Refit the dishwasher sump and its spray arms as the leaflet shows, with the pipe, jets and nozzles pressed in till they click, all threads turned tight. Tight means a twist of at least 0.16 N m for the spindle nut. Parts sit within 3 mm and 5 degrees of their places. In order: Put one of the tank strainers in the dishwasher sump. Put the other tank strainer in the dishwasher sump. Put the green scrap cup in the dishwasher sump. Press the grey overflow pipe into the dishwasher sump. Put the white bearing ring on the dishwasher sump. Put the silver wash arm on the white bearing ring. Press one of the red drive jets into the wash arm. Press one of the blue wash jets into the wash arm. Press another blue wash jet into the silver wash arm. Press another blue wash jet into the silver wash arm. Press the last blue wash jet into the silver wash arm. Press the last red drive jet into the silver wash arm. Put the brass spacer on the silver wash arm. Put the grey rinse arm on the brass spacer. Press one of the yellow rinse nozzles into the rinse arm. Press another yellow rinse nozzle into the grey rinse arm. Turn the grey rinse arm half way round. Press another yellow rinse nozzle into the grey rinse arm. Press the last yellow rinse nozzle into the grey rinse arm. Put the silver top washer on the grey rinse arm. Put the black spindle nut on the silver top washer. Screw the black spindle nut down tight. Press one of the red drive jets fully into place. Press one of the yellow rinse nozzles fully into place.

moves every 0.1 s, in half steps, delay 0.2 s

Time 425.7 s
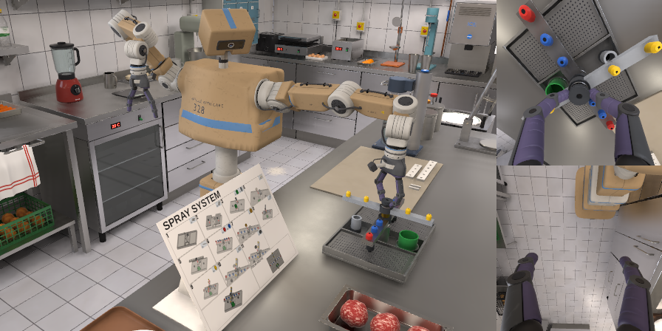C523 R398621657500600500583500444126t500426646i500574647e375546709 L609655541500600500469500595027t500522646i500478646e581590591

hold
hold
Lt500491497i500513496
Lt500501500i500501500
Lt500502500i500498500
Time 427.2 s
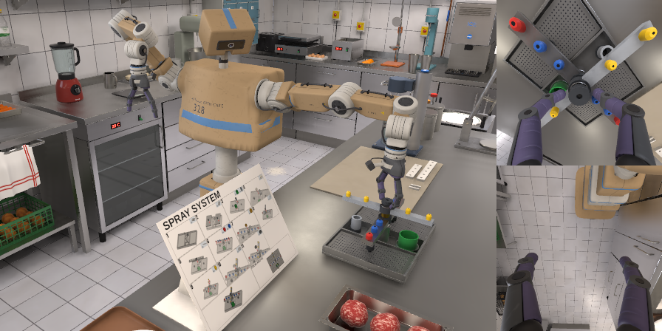C523 R398622657500600500583500444126t500426646i500574647e375546709 L609656541500600501467499595043t500530646i500471647e581590591

L499496506500390500500
L500496504500390500500
L498496504500390500500
L498496504501392498500
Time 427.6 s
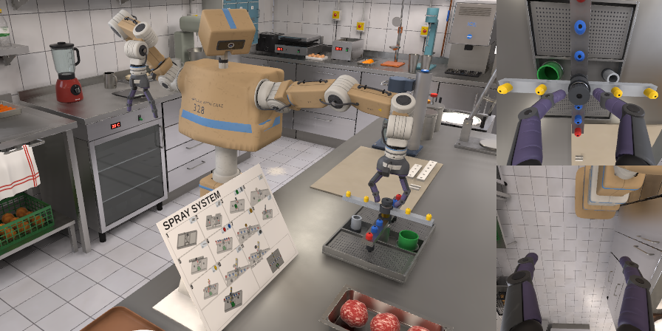C523 R398622657500600500583500444126t500426646i500574647e375546709 L609656541499600500409499541043t500530646i500471647e577584590

L498496504501390498500
L498496504499390497500
L498496504498390499500
L498494504500392500500
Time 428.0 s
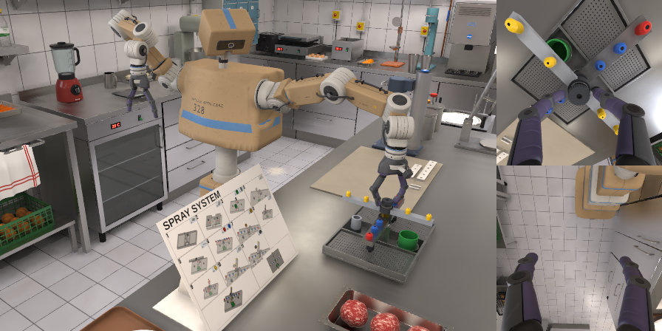C523 R398622657500600500583500444126t500426646i500574647e375546709 L609656541499600500407500463043t500530646i500471647e573578589

L498494504501390498500
L498496504501392498500
L498496504501390498500
L498496504500392500500
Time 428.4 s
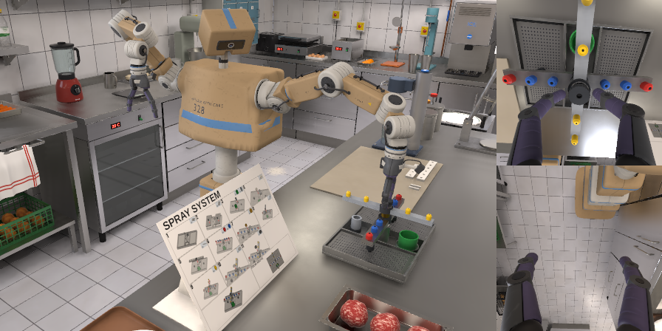C523 R398621657500600500583500444126t500426646i500574647e375546709 L609655541500600500462500407043t500530646i500471647e571573590

L498496504500392500500
L499496502501392498500
L499496502501390498500
L498496504501390498500
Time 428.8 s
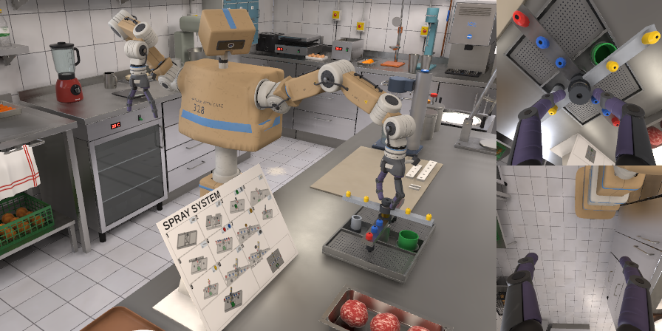C523 R398621657500600500583500444126t500426646i500574647e375546709 L609655541499600500540500408043t500530646i500471647e571571592

L500496504500390500500
L500496504500392500500
L498498504500390500500
L498498504501388498500
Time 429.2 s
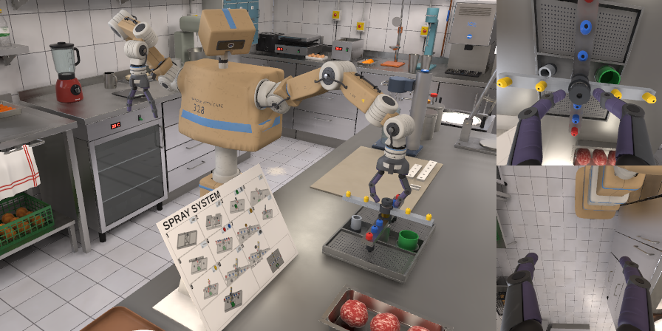C523 R398622657500600500583500444126t500426646i500574647e375546709 L609655541500600500594500465043t500530646i500471647e573571593

L498496504501390498500
L500496504500394500500
L498496504500390500500
L498496504500388500500
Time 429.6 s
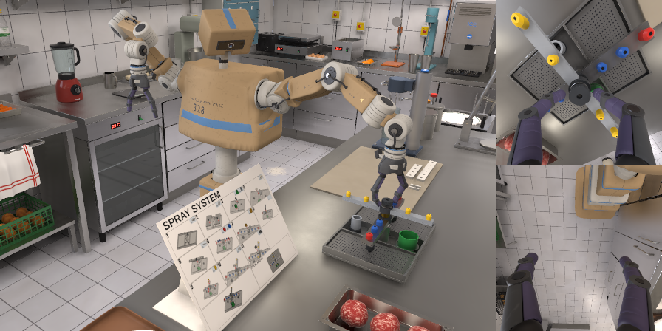C523 R398622657500600500583500444126t500426646i500574647e375546709 L608656541500600500590500543043t500530646i500471647e574572593

L500498504500392500500
L500496504500394500500
L500496504502390501500
L498496504500414500500
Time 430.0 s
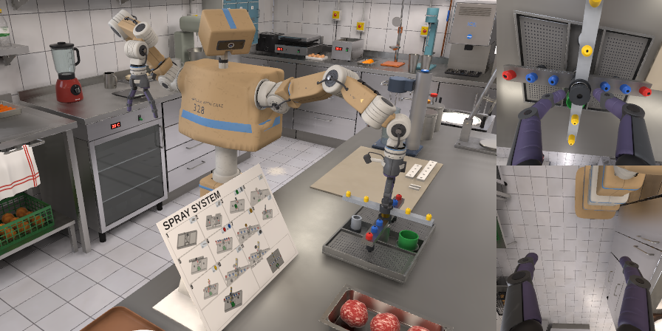C523 R398621657500600500583500444126t500426646i500574647e375546709 L609656541500600500532500595043t500530646i500471647e575576592

L498498506500456500500
hold
L498496504500500500500
hold
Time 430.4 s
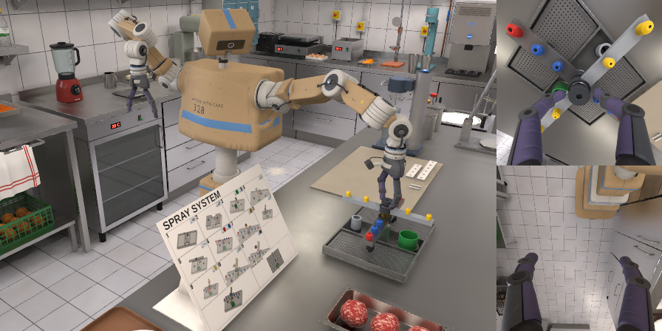C523 R398622657500600500583500444126t500426646i500574647e375546709 L609656541500600500483500598043t500530646i500471647e575579590

hold
Lt500495500i500505500
L498494504
Lt500495500i500505500
L498496504t500495500i500505500
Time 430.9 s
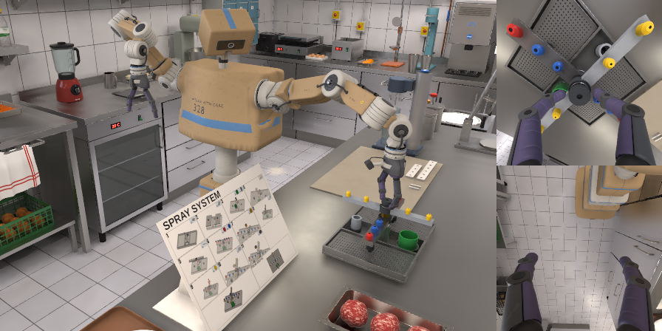C523 R398621657500600500583500444126t500426646i500574647e375546709 L609656541500600500483500599041t500529646i500471647e575579590

Lt500495500i500505500
L498496504498506499500t500500499i500505500
L498496504498544499500t500495498i500506498
L498498504500586500500t500486495i500518493
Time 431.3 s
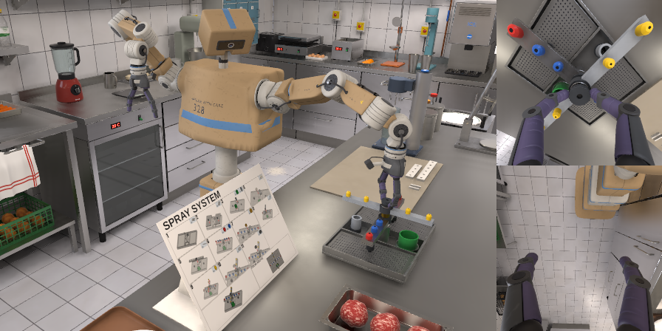C523 R398621657500600500583500444126t500426646i500574647e375546709 L609655541500600500483500599030t500524647i500477647e574579590

L500496504500606500500t500476491i500529486
L500496504500610500500t500474489i500532484
L498496504500610500500i500532484
L499496502500610500500
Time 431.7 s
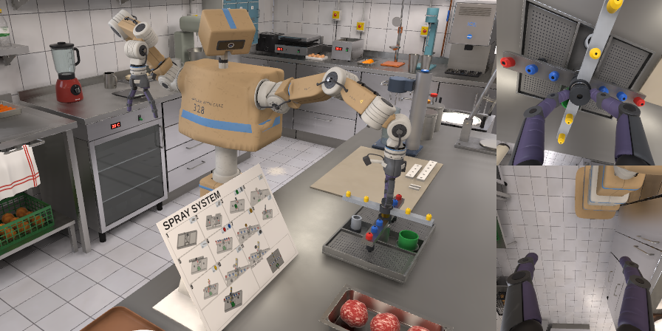C523 R398622657500600500583500444126t500426646i500574647e375546709 L608655541500600500533500594027t500523646i500479646e575577591

L499496502497610501500t500476490i500533484
L499496502497610501500
L499496502500608500500
L499496502500608500500
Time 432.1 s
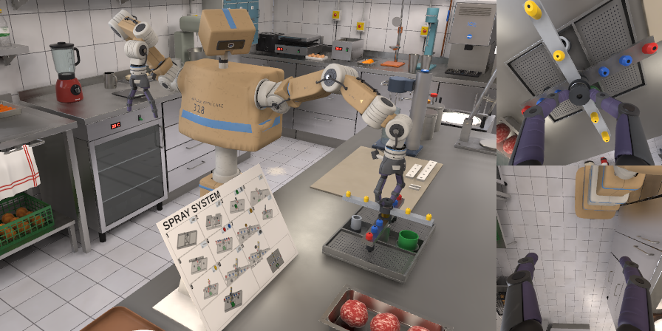C523 R398621657500600500583500444126t500426646i500574647e375546709 L609656541500600500591500541026t500522646i500479646e574573592

L497496501498608499500
L497496501497612501500
L497496501499612502500
L497496501500608500500
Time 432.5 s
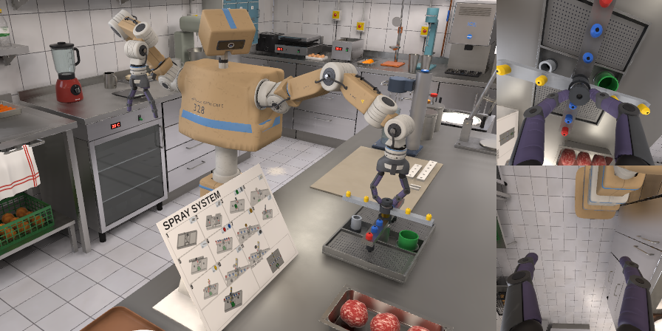C523 R398621657500600500583500444126t500426646i500574647e375546709 L609656541500600501593500464026t500522646i500479646e573571592

L497496501498608499500
L497496501497610501500
L497496501499608502500
L497496501500612500500
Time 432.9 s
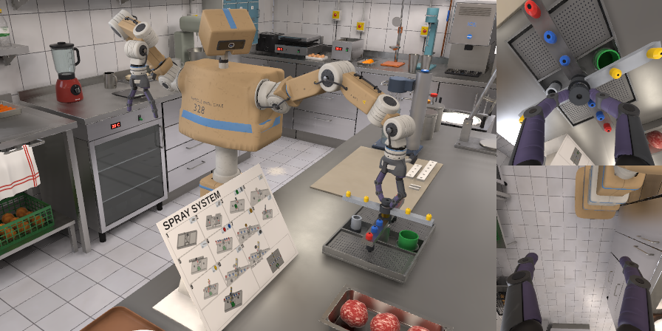C523 R399621657500600500583500444126t500426646i500574647e375546709 L609656541500600501537501407026t500522645i500479646e571571592

L497496503498612499500e498518488
L497496503497610501500
L497496503499612502500
L497496503499610502500
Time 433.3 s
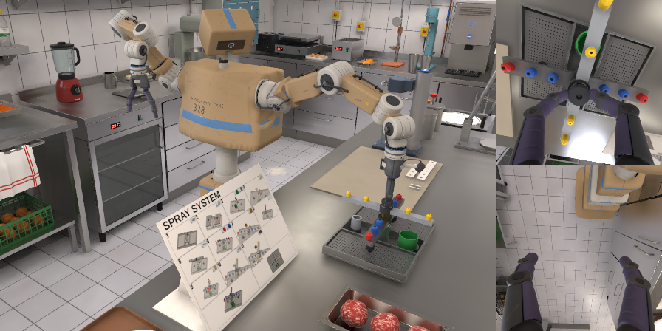C523 R398621657500600500583500444126t500426646i500574647e375546709 L609656541501600500460501408026t500521645i500479646e570572590

L498496504499610502500
L498496504500606500500
L498496504500590500500
L498496504499568502500
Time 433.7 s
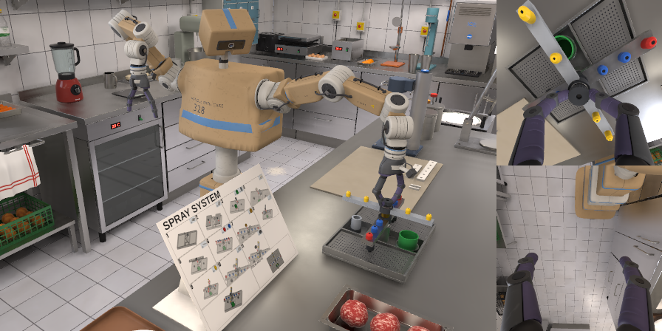C523 R398621657500600500583500444126t500426646i500574647e375546709 L609656541500600500406500465026t500521645i500478646e572577589

L498496504499554502500
L498496504500554500500
L498496504500554500500
L498496504499556502500
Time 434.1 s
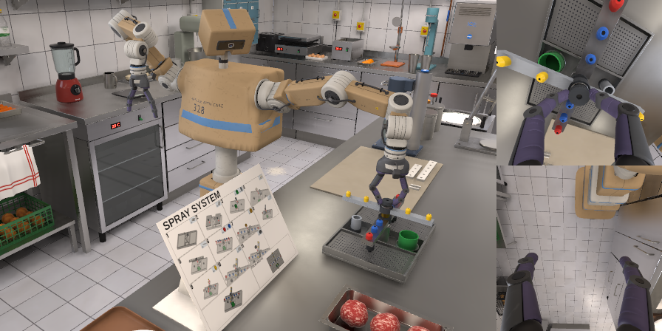C523 R398621657500600500583500444126t500426646i500574647e375546709 L609656541500600500402500520027t500522645i500479646e574581589

L498496504499556502500
L501496507500550500500
L502496510500530500500
L503496512500512500500
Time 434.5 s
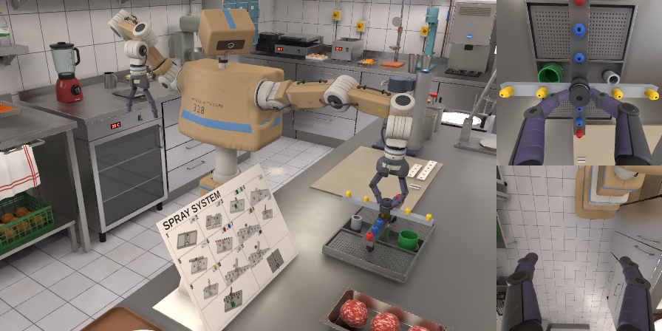C523 R398622657500600500583500444126t500426646i500574647e375546709 L608656540500600500418500557025t500521646i500480646e577585589

hold
hold
Lt500482493i500525489
Lt500494498i500509497
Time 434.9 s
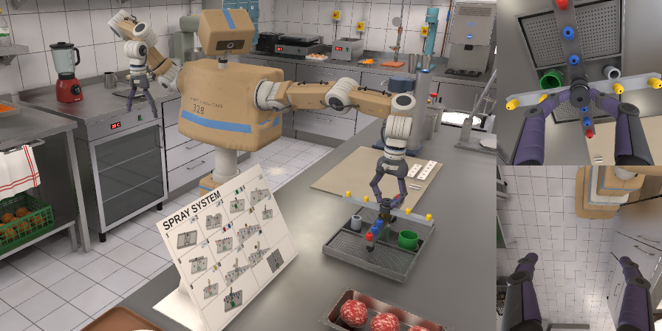C523 R398622657500600500583500444126t500426646i500574647e375546709 L608656540499600499426500568025t500522646i500480646e578586590

Lt500501500i500499500
Lt500503500i500497500
Lt500504500i500496500
Lt500516500i500483500
Lt500514500
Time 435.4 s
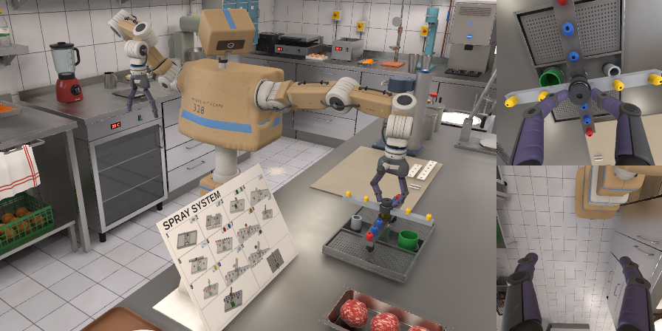C523 R399621657500600500583500444126t500426646i500574647e375546709 L609656541500600500426500568032t500525646i500477646e578586590

Lt500509500i500488500
Li500496500
L498496504
hold
